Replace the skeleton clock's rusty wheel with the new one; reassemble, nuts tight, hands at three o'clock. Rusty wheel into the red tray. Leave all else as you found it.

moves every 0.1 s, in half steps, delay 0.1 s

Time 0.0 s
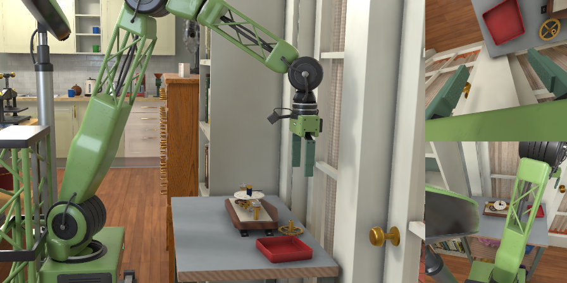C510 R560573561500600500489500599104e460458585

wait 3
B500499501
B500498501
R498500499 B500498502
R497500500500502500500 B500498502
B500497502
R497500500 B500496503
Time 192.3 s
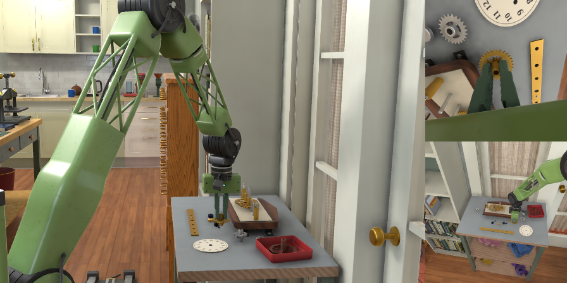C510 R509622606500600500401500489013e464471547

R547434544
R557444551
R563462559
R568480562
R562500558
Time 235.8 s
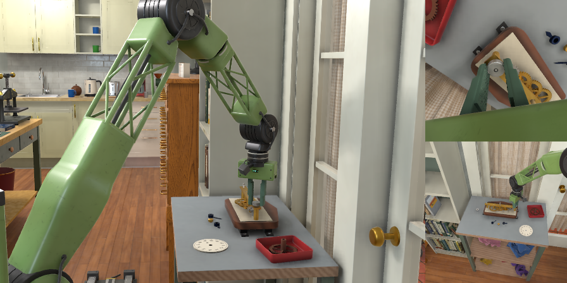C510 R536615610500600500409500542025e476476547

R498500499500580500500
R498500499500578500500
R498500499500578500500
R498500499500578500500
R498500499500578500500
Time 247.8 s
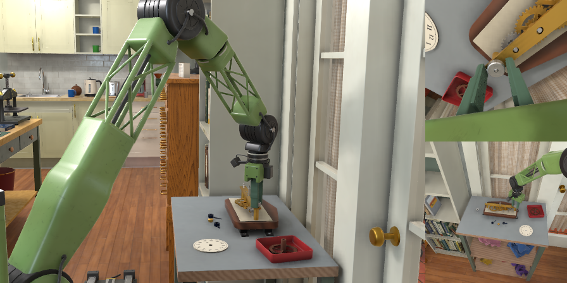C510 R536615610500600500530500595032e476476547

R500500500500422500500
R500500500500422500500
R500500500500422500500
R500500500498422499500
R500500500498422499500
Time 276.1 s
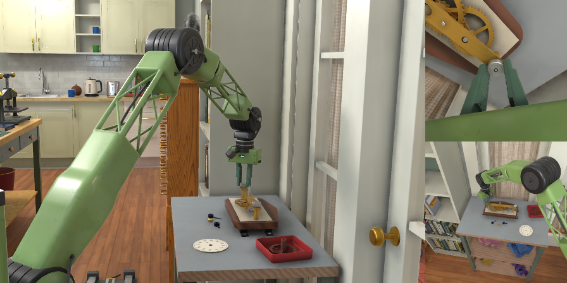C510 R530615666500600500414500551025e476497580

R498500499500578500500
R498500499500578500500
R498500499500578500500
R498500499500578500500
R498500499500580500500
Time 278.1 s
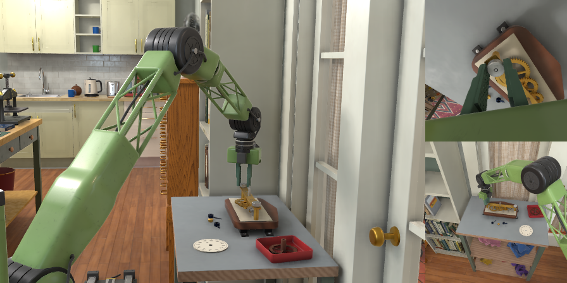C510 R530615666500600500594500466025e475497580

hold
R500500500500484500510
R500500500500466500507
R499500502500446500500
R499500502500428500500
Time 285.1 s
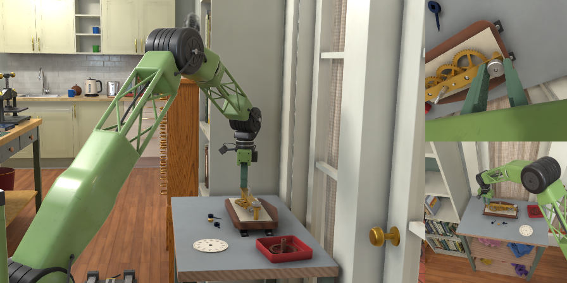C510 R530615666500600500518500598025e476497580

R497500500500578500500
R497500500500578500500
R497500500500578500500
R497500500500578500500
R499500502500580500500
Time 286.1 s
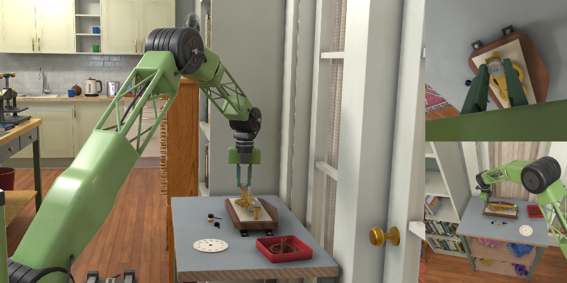C510 R530615666500600500599500488025e476497580

R499500502500538500500
R499500502500512500500
hold
hold
R500500500500484500510
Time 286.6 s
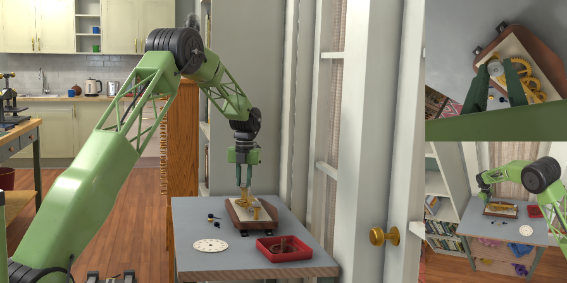C510 R530615666500600500593500463025e475497580

R500500500500464500507
R499500502500444500500
R499500502500428500500
R500500500500422500500
R501500498500422500500
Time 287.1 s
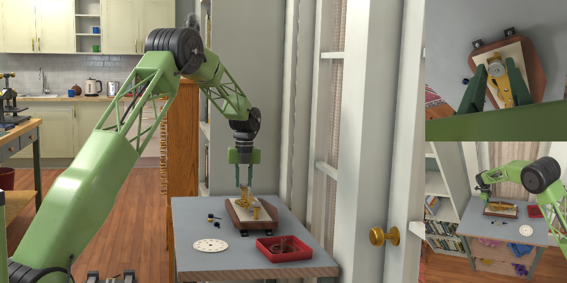C510 R529615666500600500599500510032e475497580

R500500500500422500500
R500500500500420500500
R500500500500420500500
R500500500500422500500
R500500500500422500500
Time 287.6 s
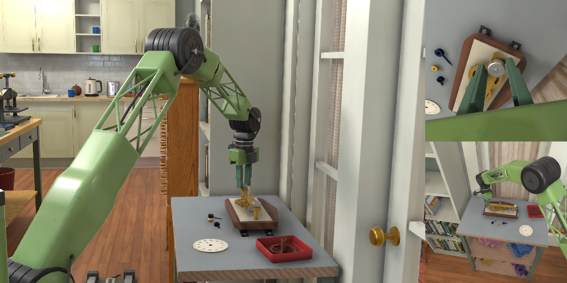C510 R530615666500600500565500576032e475497580

R500500500500420500500
R500500500500420500500
R500500500500422500500
R500500500500422500500
R500500500500422500500
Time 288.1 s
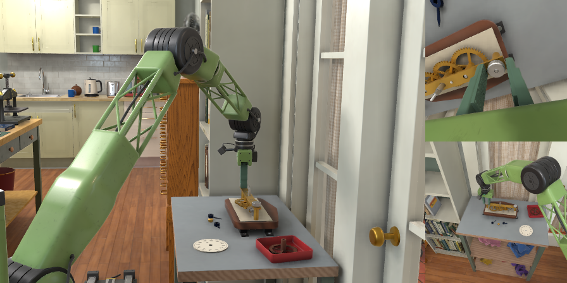C510 R530615666500600500495500600032e475497580

R500500500500420500500
R500500500500420500500
R500500500500422500500
R500500500500422500500
R500500500500420500500
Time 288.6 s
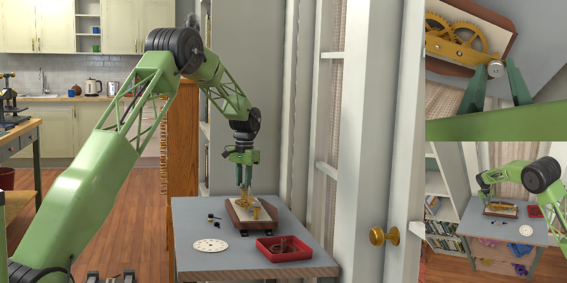C510 R530615666500600500427500569032e475497580

R500500500500420500500
R500500500500442500479
R500500500500502500500
R500500500500556500500
R500500500500576500500
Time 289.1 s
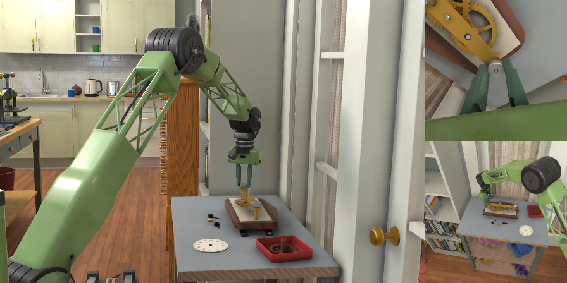C510 R530615666500600500408500539026e475497580

R500500500500580500500
R500500500500580500500
R500500500500578500500
R500500500500578500500
R500500500500580500500
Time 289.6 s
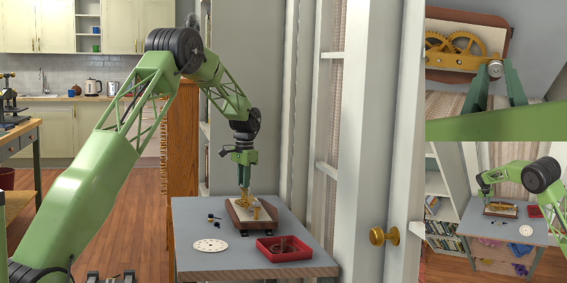C510 R530615666500600500460500592025e475497580

R500500500500580500500
R500500500500580500500
R500500500500582500500
R500500500500582500500
R500500500500580500500
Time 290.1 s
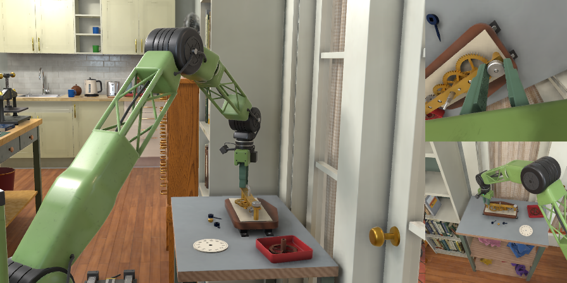C510 R530615666500600500534500594025e475497580

R500500500500580500500
R500500500500582500500
R500500500500582500500
R500500500500580500500
R500500500500582500500
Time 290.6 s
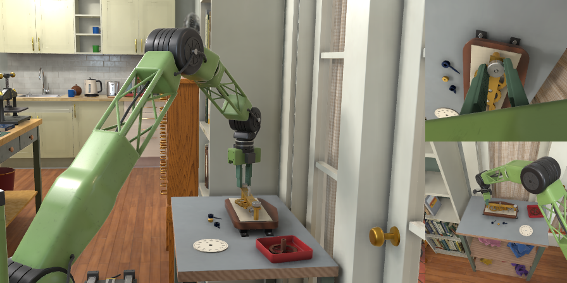C510 R530615666500600500589500546026e475497581

R498500499500570500500
R498500499500536500500
R498500499500510500500
hold
hold
R500500500500502500510
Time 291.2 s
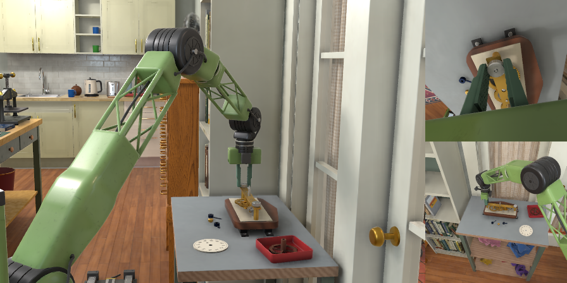C510 R530615666500600500600500509025e475497580

hold
hold
hold
R500494500
R500480500
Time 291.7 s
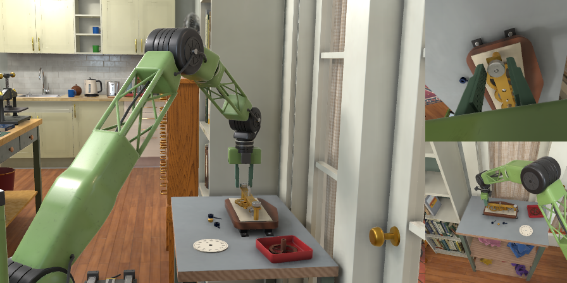C510 R530615666500600500600500509035e475497580

R498462493500498500500
R493446482500494500500
R486440459500492500540
R476448429500490500540
R470464408500490500540
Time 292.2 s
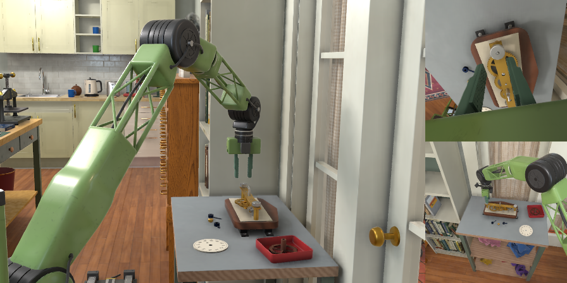C510 R528605662500600500599500512037e472490574

R466484400500490500540
R465498398500490500540
R467506396499490502528
R467512396499490502500
R467520399500490500500
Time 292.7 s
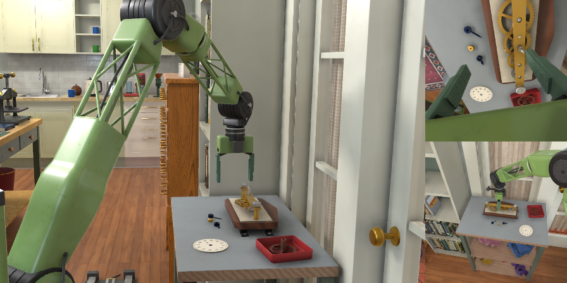C510 R519600634500600500598500522104e464474554

R466524400500490500500
R467528399499490502500
R467534402497490500500
R468538404497490500500
R469544406499490502500
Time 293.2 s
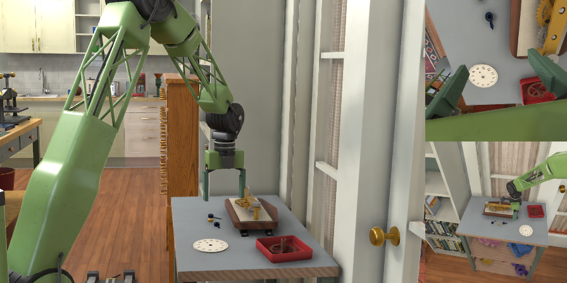C510 R510608606500600500595499531104e458466539

R471552410500490500500
R474558419500490500500
R479562436499490502500
R486556459497490500500
R493538480498490499500
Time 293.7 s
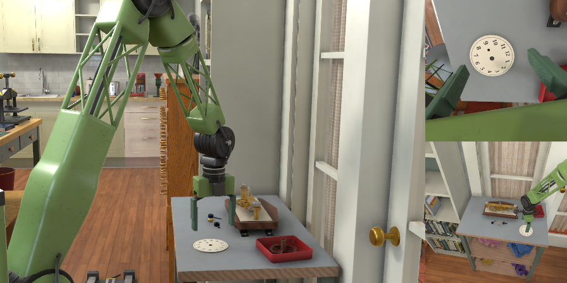C510 R502623583500600501591500541104e460464534

R498522493500490500500
hold
hold
hold
hold
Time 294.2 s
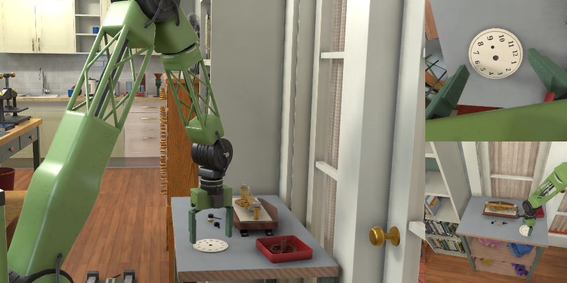C510 R501629581500600500589500546104e462466536

R500514500
R500526500
R502526501
R500516500
hold
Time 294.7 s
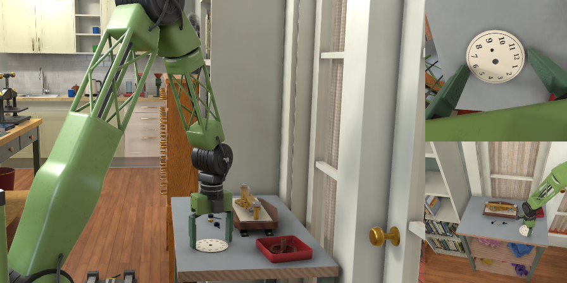C510 R501633581500600500589500546104e465468539

R500504500
R500500500500500500487
R500500500
hold
hold
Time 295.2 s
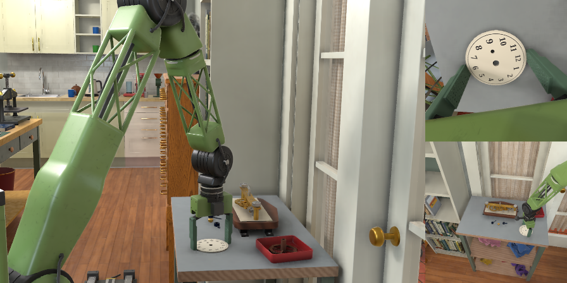C510 R501634581500600500589500546099e466468540

hold
hold
R500496500500500500490
R502482501500502500500
R504462505500506500500
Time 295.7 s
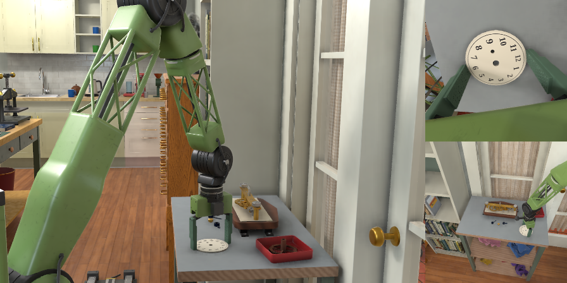C510 R501634581500600500589500546099e465468540

R510440520500508500500
R518424536500510500500
R528422552500512500500
R537430566500512500500
R540442576500510500500
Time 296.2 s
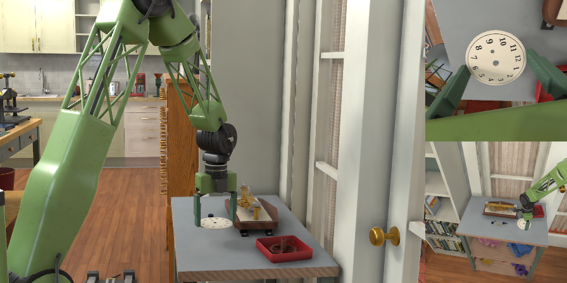C510 R505617588500600500592500539098e458464533

R542450580501510498500
R544456584501512498500
R545462585500512500500
R547470587500510500500
R547474589501510498500
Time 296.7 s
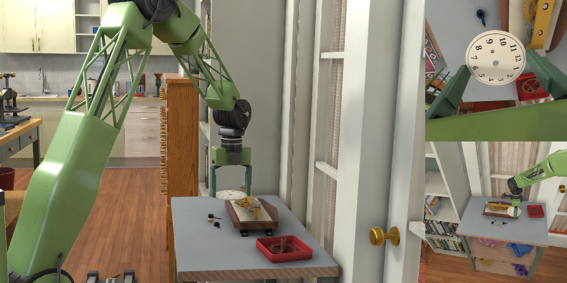C510 R517603611500600499596500528098e461467541

R548480592501510498500
R547488589502510501500
R543500576502512501500
R534510561501512498500
R519516537501510498500
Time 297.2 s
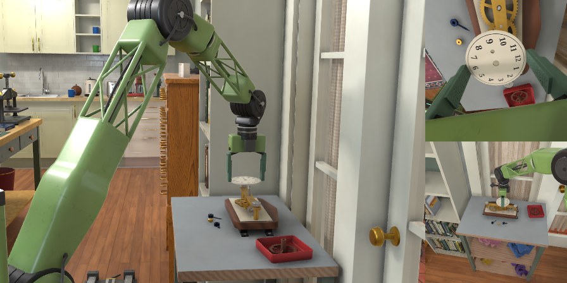C510 R530599634499600499598501518098e470477555

R508516516501510498500
hold
R500500500500502500500
hold
R500500500
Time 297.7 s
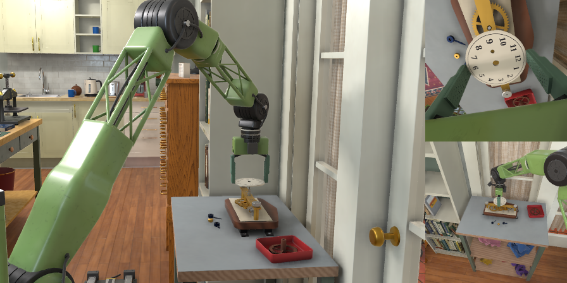C510 R533602640500600500599500511098e472481560

R500502500
R500508500
R501516498
R500518497500498500500
R498518499
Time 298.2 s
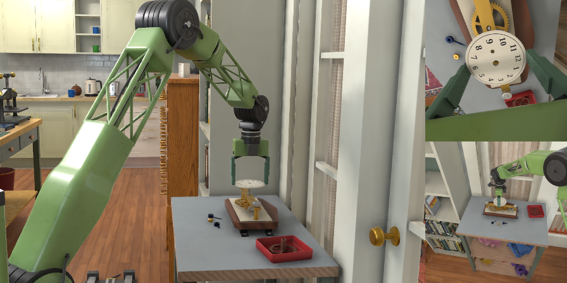C510 R533604640500600500599500511098e473481560

R500518500
R502518501
R500516500
R498514499
R500508500
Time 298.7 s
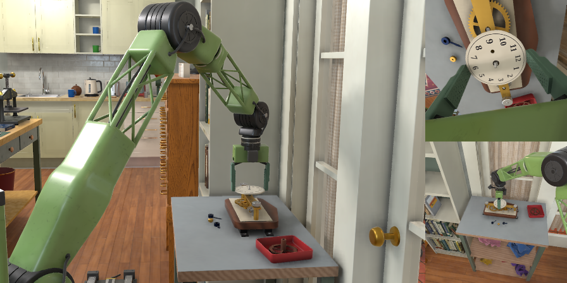C510 R533609639500600500599500512098e474483562

hold
hold
R500506500
R500514500
R500516500
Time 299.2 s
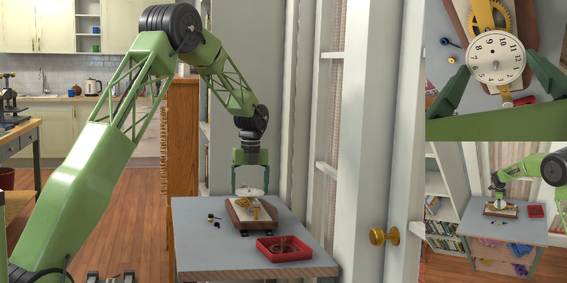C510 R533611639500600500599500512098e475483562

R500510500
hold
hold
R500502500500500500510
hold
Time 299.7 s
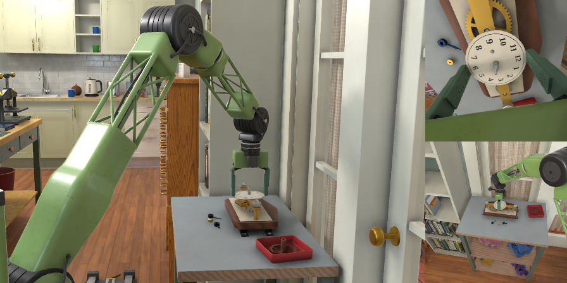C510 R533613639500600500599500512098e475484563

hold
hold
R500492500
R500476500
R498464499
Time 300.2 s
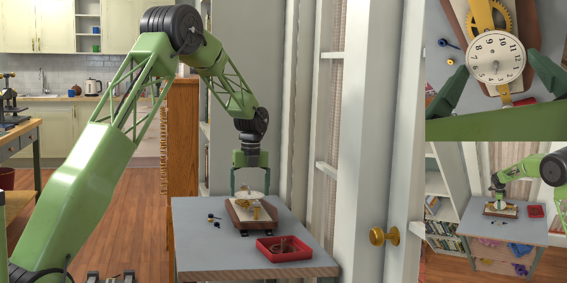C510 R533612639500600500599500512104e475484563

R500458500
R497452498500498500500
R489442494500494500500
R475430486500490500460
R459420478500488500460
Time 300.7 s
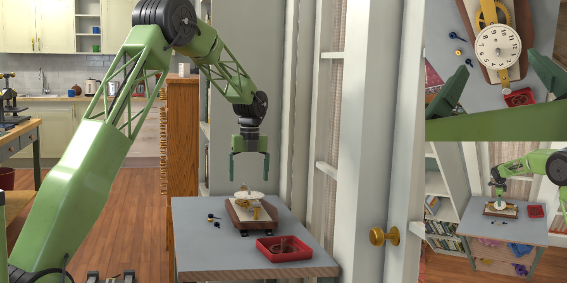C510 R531598638500600500599500515104e471479558

R445422470500486500460
R432436463500486500460
R432472463500488500460
R437518464499488502460
R451560472499488502474
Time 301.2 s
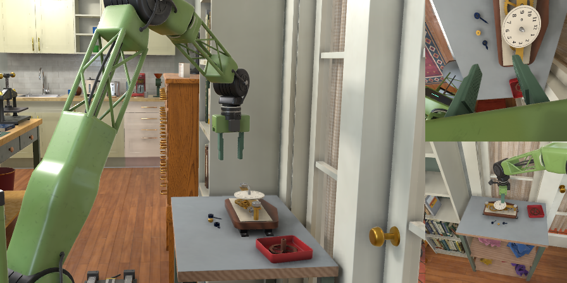C510 R514583629501600501596499527045e457468545

R465588480500488500500
R475600486500486500500
R485606493499486502500
R491606495499488502500
R494606498500488500500
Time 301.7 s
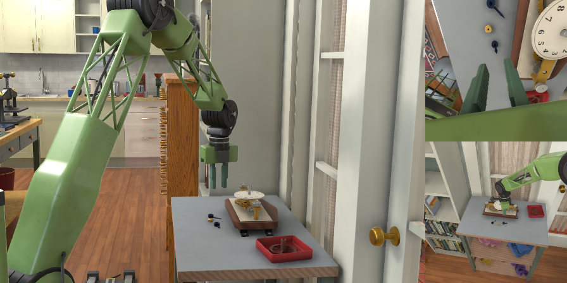C510 R507609625500600500592500539027e458470550

R497596498500488500500
R498578499500492500500
R500554500
R500534500
R500518500
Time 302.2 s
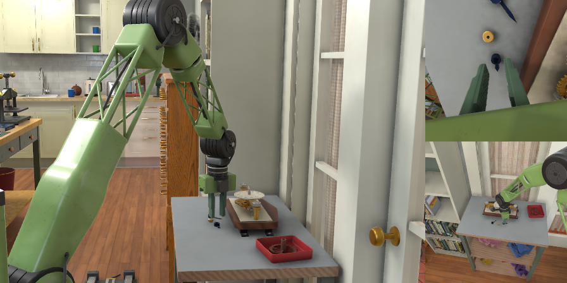C510 R506630625500600500589500546027e465479561

R500506500
R500500500500498500500
hold
hold
R500514500
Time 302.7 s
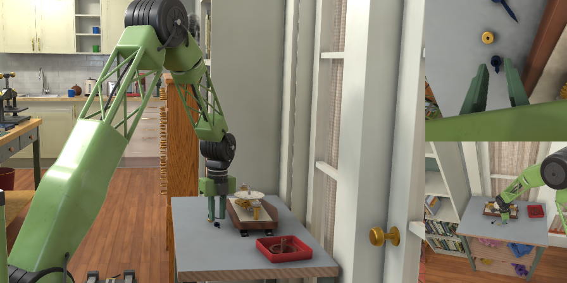C510 R506632625500600500589500546027e466480563

R500526500
R499528502500502500500
R499518502
hold
hold
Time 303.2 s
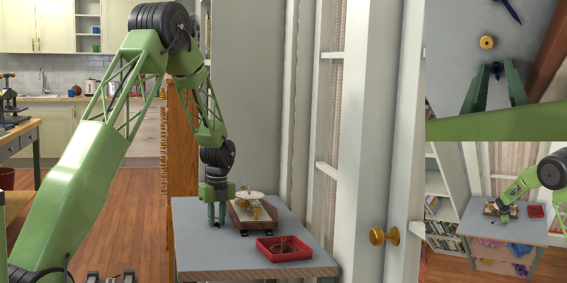C510 R506637625500600500589500546027e467482565

R501500498500500500482
hold
hold
hold
hold
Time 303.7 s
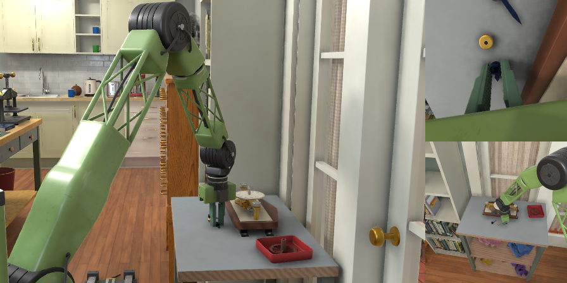C510 R506637625500600500589500546017e468482565

hold
R499496502
R500482500
R500464500
R500448500
